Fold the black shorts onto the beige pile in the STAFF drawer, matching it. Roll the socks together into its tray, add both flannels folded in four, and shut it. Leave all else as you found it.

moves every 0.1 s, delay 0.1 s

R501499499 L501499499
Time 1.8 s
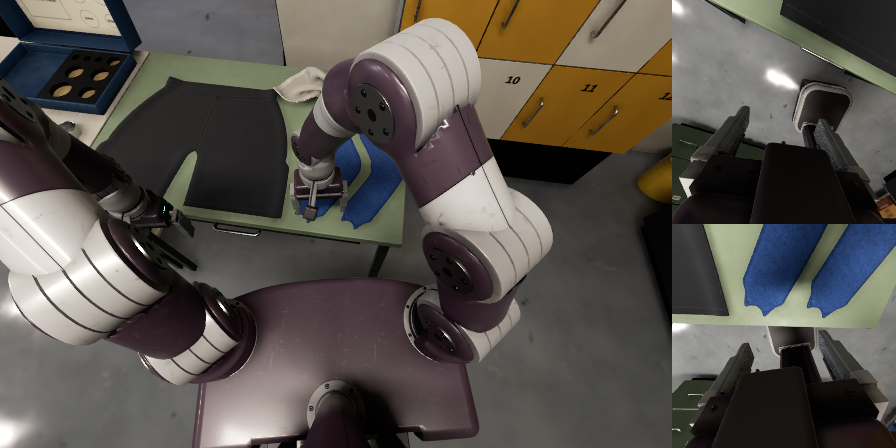C564 R489660336500600499600500505094e514546304 L401662321500600499600500505094e422544294 E496564

E508499
E527497
E556494
E587490
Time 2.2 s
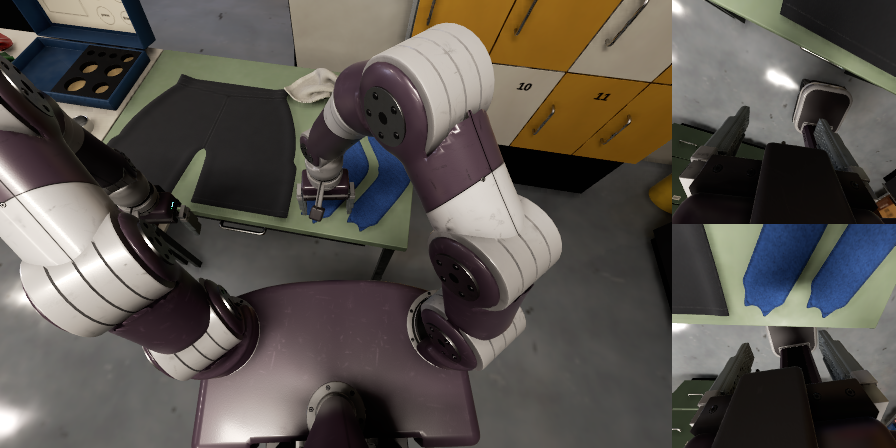C564 R495660336500600499600500499094e518546303 L406663327501600499600499499094e426544299 E500564

E615487
E637484
E650483
E655483
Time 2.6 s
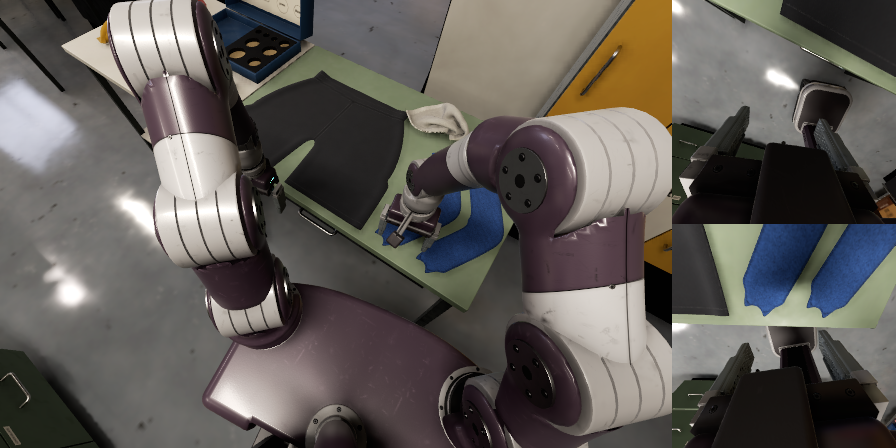C561 R544661323500600499587500451094e548547282 L462664358500600499587499450094e466545324 E529561

E650483
E637484
E615487
E587490
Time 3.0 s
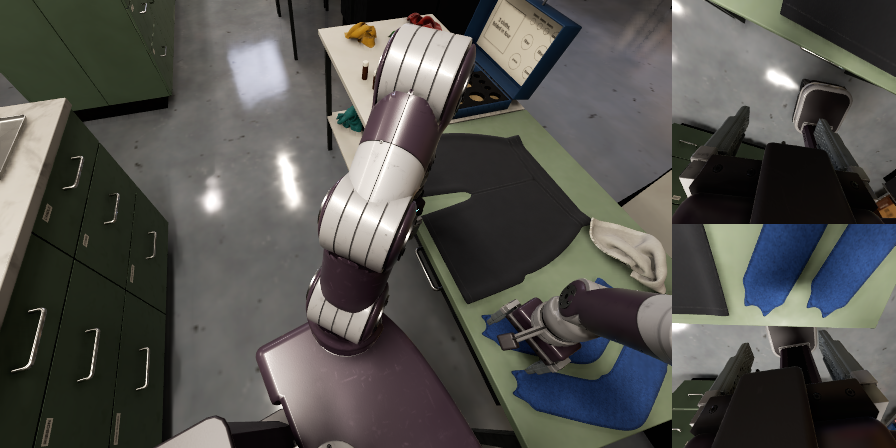C556 R588662275500600499539500408094e567549240 L544665352499600499539499408094e527546323 E566557

E553494
hold
hold
hold
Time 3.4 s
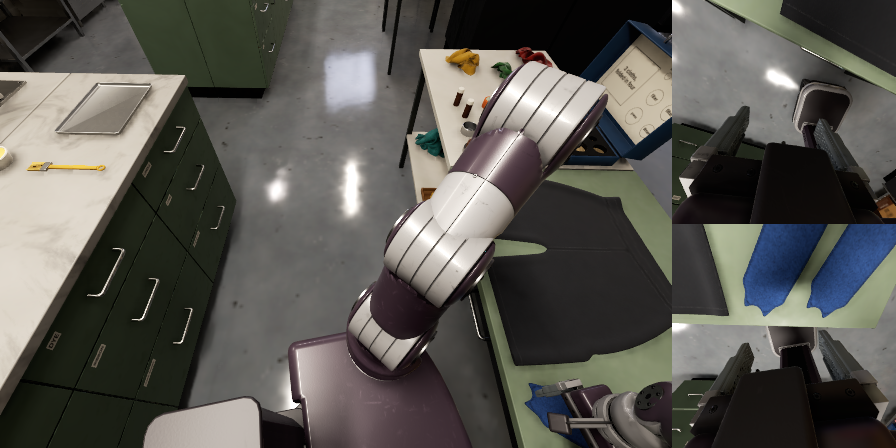C555 R596663251499600500517500401094e567549222 L571665337499600499516499401094e547546313 E580555

hold
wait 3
B498503499
B493510496
B488519493
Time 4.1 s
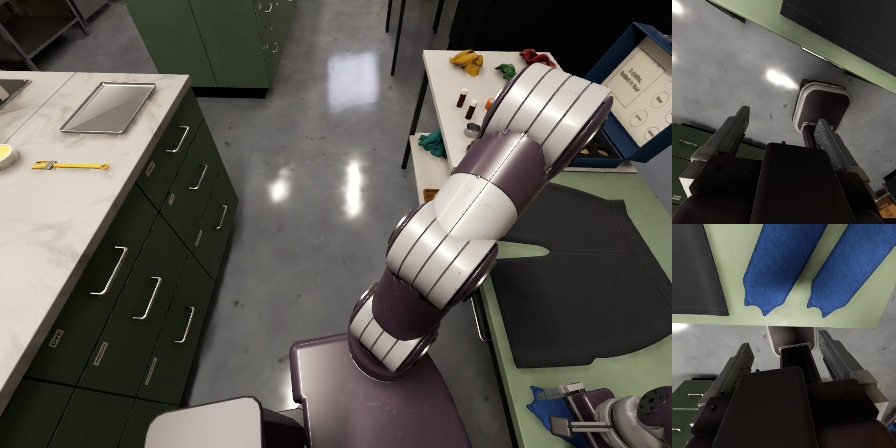C555 R596663251499600500516500401094e566549222 L571665337499600499516500401094e547546313 E580555

B483527490
B478534487
B473540485
B470546483
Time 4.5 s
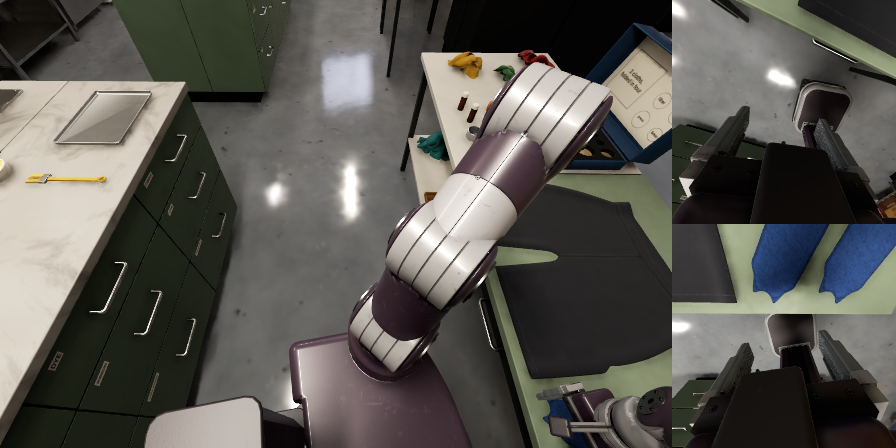C555 R595663251499600500516500401094e566549223 L571665337499600500516500401094e547546313 E580555

B468550481
B466553479
B465556479
B464557479
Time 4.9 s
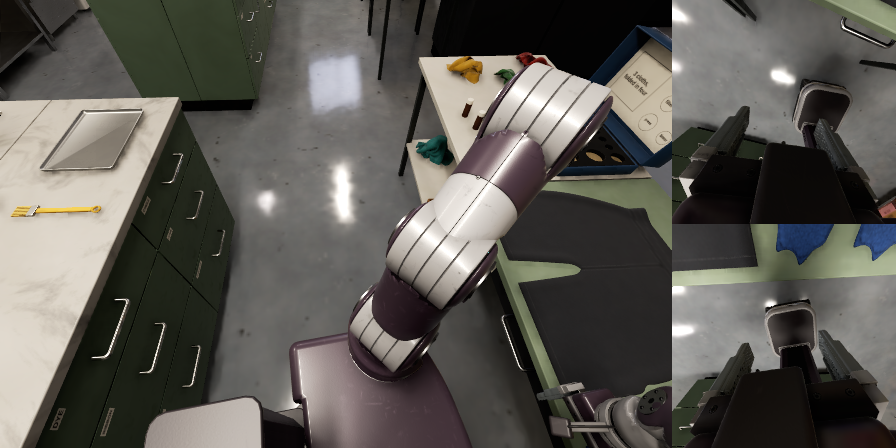C555 R596663251499600500516500401094e567549222 L572665337499600499516500401094e548546313 E580555

B464555479
B466553480
B468550481
B471546482
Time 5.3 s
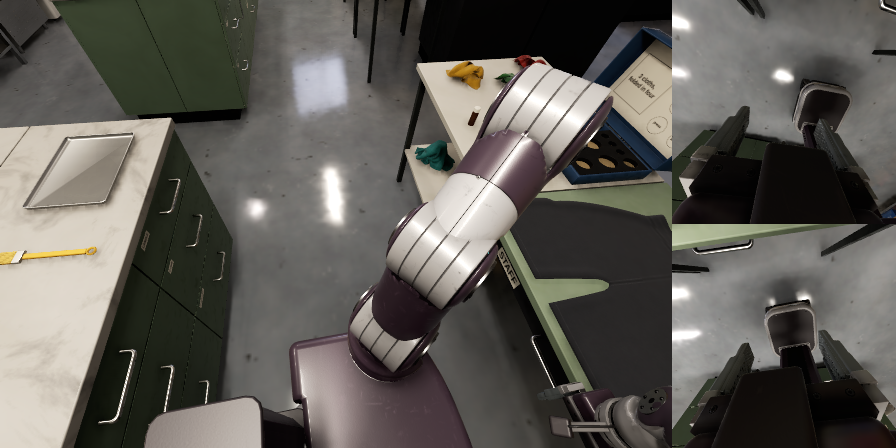C555 R596662251500600500516500401094e567549222 L572665336499600499516499401094e548546312 E580555

B474541485
B478534487
B482527490
B487519493
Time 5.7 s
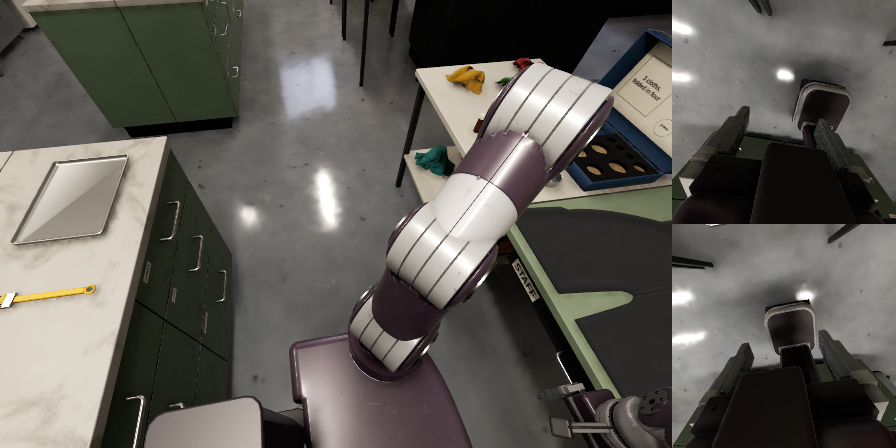C555 R596662250500600499516500401094e568549221 L572665336499600499516499401094e548546311 E580555

B493511496
hold
hold
hold
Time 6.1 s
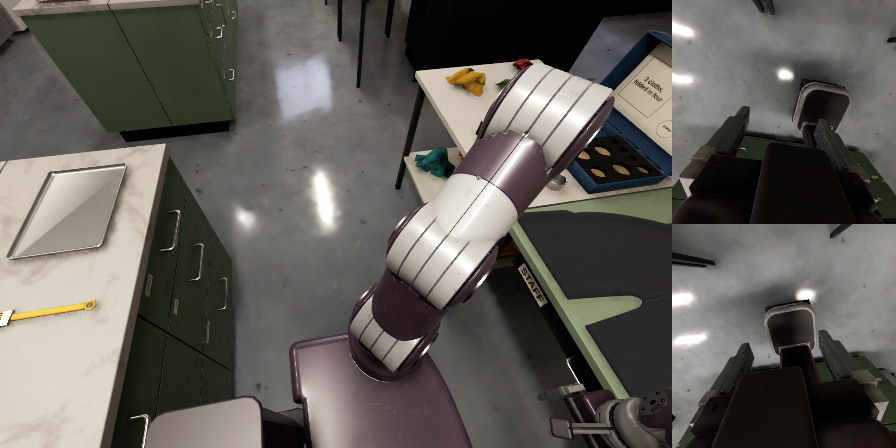C555 R596662250500600500516500401094e568549221 L572665336499600499516499401094e548546311 E580555

hold
hold
hold
hold
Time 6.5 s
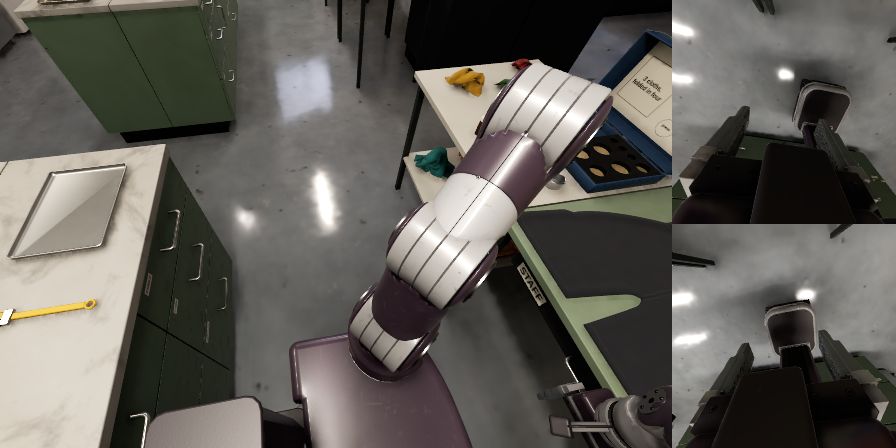C555 R596662251499600500516500401094e567549222 L572665337499600499516499401094e548546313 E580555

hold
E496500
E480499
E452497
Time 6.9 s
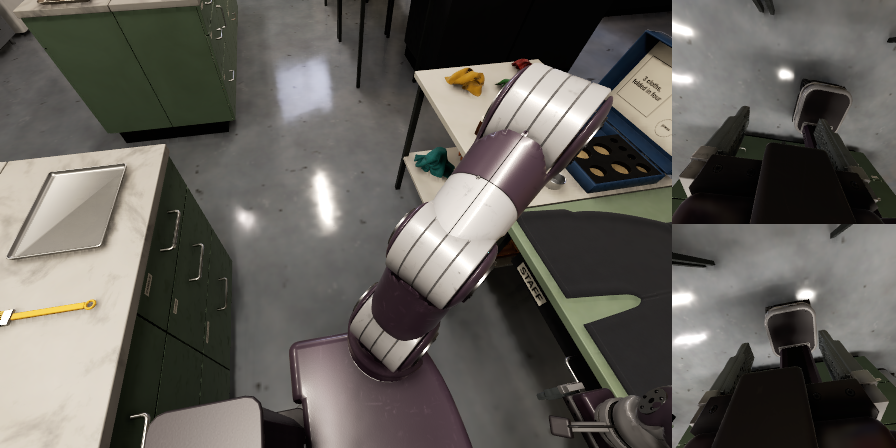C555 R596663251499600500516500401094e567549222 L571665337499600499516499401094e547546313 E580555

E420495
E391493
E367492
E352491
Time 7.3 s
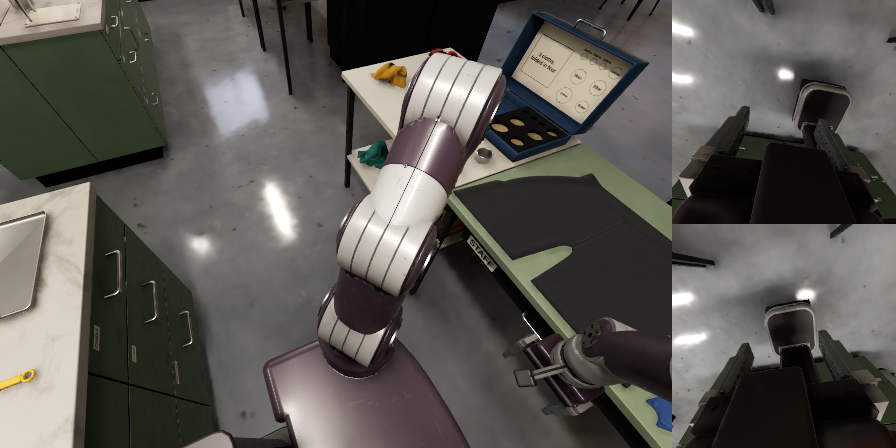C554 R586663279500600499544500410094e567549243 L538666354499600499544499410094e522547324 E563554

E347490
E351491
E365492
E388493
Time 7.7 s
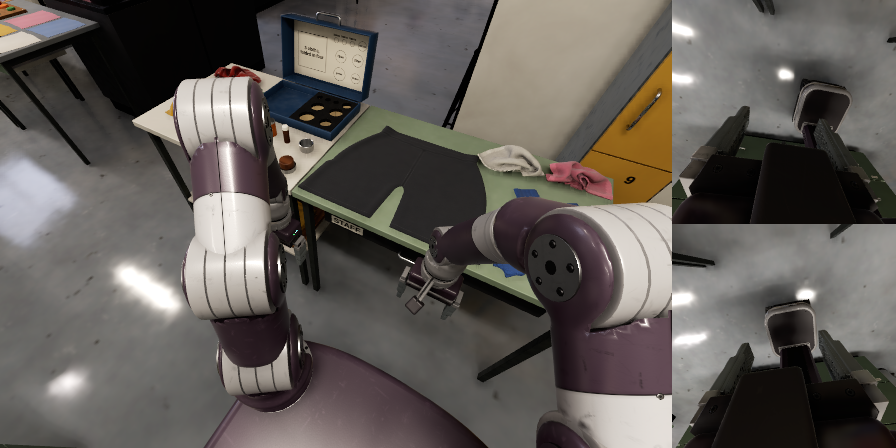C552 R539664323500600499590500456094e545550283 L455666353500600499589499455094e461547320 E525552

E418495
E452497
hold
hold
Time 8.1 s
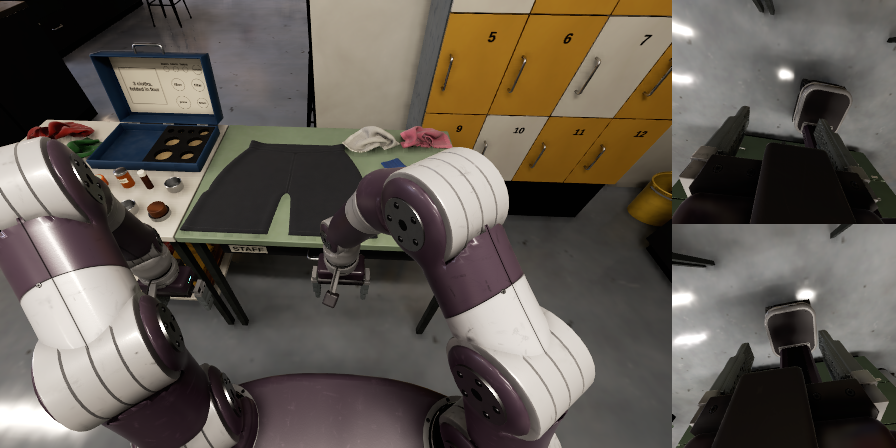C550 R499664332500600499600500495094e521551298 L410667326500600499600499495094e428548298 E502550

hold
hold
hold
hold
R522501500500493500500
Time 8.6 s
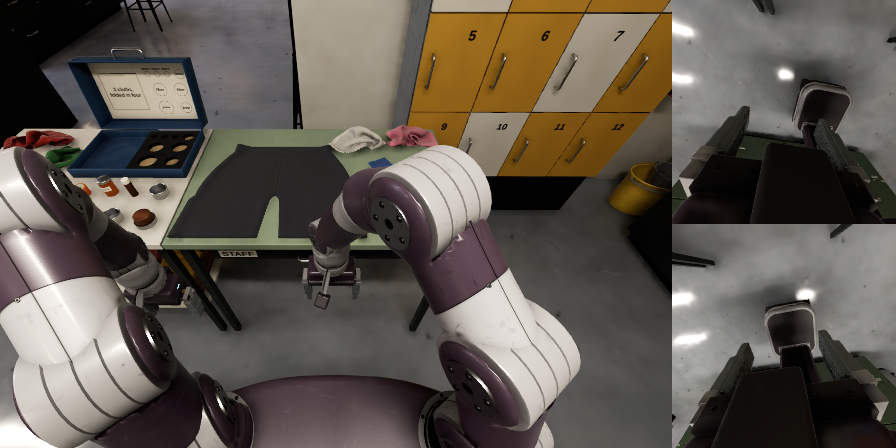C550 R496664332500600499600500498094e519551299 L407667324501600499600499498094e426548296 E500550

R542503502500485500500
R550503503501483500500
R550503503501483500500
R549504502500483500500
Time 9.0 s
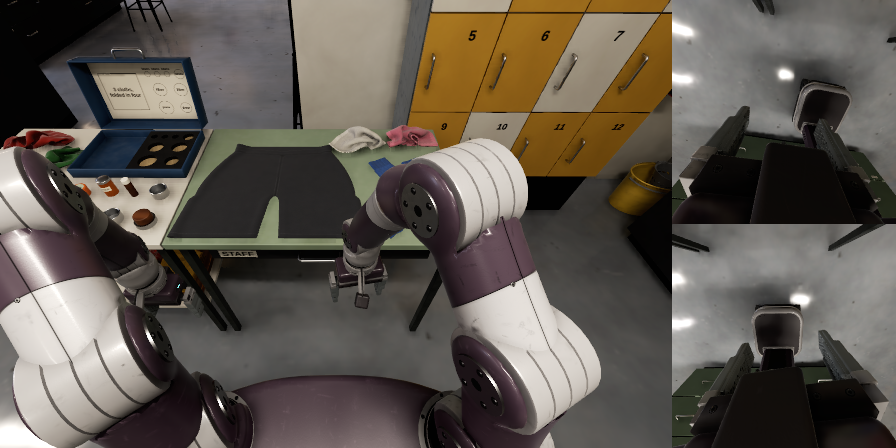C550 R513666333500600500598500519094e526549299 L407667323501600499600499498094e426548296 E500550

R550504503500483499500
R550504502501483499500
R550504501501483499500
R549503498500483499500
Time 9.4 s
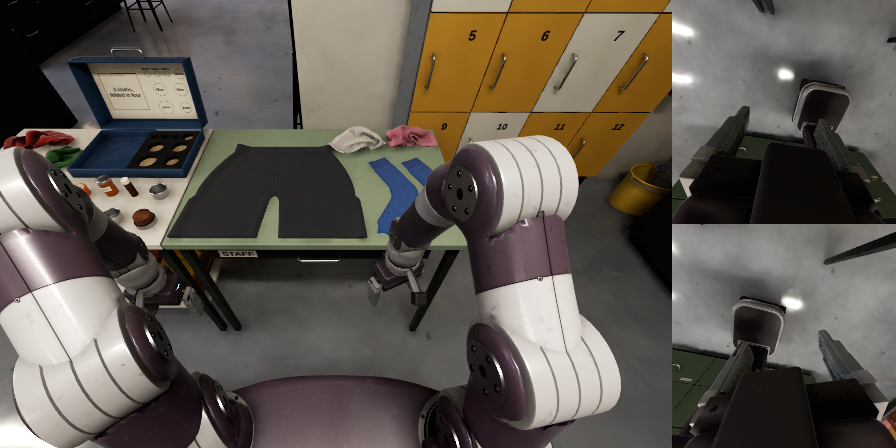C550 R534668334499600500590501544094e538549301 L407667324501600499600499498094e426548296 E500550

R547503494500484499500
R547504492501484498500
R547504492501484498500
R546504492500484499500
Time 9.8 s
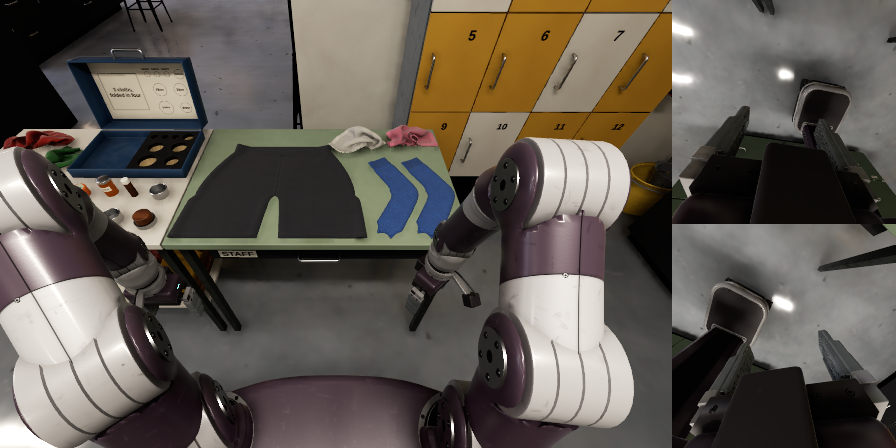C550 R554669332499600500576501565094e549549302 L407667324501600499600499498094e426548296 E500550

R547504492500484499500
R547504492500484498500
R546504492500484498500
R546504492500485499500
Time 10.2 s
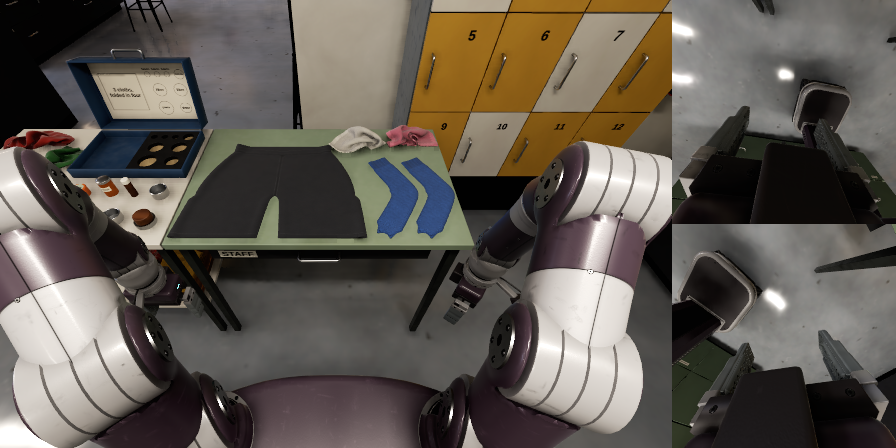C550 R574672329499600500558501581094e561551301 L407667324501600499600499498094e426548296 E500550

R546504492500485499500
R545504488500485499500
R542505484500485499500
R540505482500486498500
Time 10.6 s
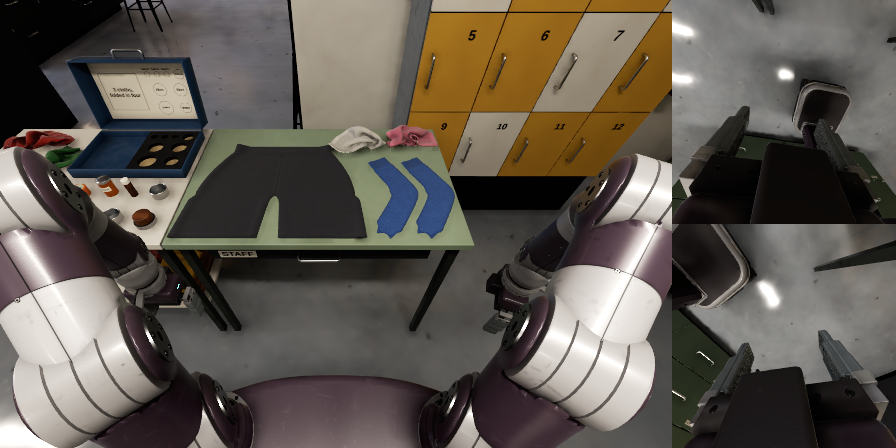C550 R593674324499600500538500593094e573554299 L407667324501600499600499498094e426548296 E500550

R540504481500486498500
R541504481500486499500
R540505481500486499500
R540505482500486499500
